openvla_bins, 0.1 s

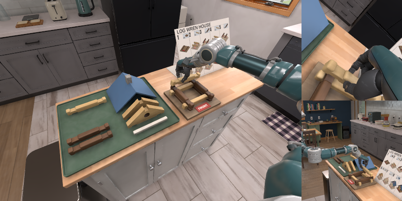R 154 -110 688, -2 67 75, -49 -66 57, 6, tips 16 34 124, 16 65 125, 6 45 63, -10 43 56, -22 42 50. Base. Head -18 46. Camera 1450, 0 -69 -73

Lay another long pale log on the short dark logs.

128 129 129 128 128 128 0 128 128 128 128 128 128 128 128 128 128 128 128 128 128 128 128 128 128 128 128
